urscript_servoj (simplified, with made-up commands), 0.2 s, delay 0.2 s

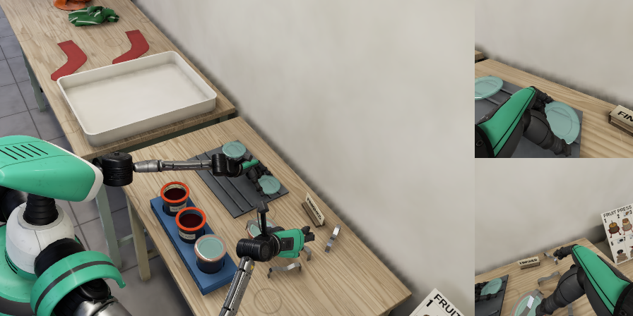R joints 63 76 -37 111 59 -52 93, 630 -314 193, 49 58 -65, 77 -64 0, 96, tips 15 -12 123, 24 105 124, 7 107 125, -10 40 66, -21 39 60. L joints 88 -2 -69 31 34 -37 94, 823 -24 29, 38 -58 -72, -84 -54 0, 63, tips 15 8 124, 16 -96 126, 6 -44 66, -9 -40 59, -21 -40 53. Torso joints 157. Base. Camera -8 -814 1186, 48 56 -68, 78 -62 5
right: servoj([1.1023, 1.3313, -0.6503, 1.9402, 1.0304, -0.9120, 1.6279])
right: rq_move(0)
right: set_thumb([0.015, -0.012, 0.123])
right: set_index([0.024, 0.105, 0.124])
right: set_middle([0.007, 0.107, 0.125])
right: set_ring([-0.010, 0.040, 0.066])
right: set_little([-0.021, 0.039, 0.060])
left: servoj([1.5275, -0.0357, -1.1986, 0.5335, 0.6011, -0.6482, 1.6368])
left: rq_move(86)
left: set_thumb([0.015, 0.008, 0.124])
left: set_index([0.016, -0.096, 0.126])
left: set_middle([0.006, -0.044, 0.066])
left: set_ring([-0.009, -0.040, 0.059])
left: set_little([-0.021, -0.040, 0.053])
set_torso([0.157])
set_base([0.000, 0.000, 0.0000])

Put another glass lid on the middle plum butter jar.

right: servoj([1.1025, 1.3319, -0.6501, 1.9418, 1.0299, -0.9127, 1.6291])
right: set_index([0.024, 0.106, 0.124])
right: set_ring([-0.010, 0.040, 0.067])
left: servoj([1.4899, 0.1742, -1.1761, 0.9544, 0.6260, -0.7994, 1.6245])
left: rq_move(126)
left: set_thumb([0.016, -0.009, 0.127])
left: set_index([0.016, -0.086, 0.128])
left: set_middle([0.006, -0.045, 0.063])
left: set_ring([-0.010, -0.042, 0.056])
left: set_little([-0.021, -0.041, 0.051])
set_base([0.000, 0.000, 0.0002])
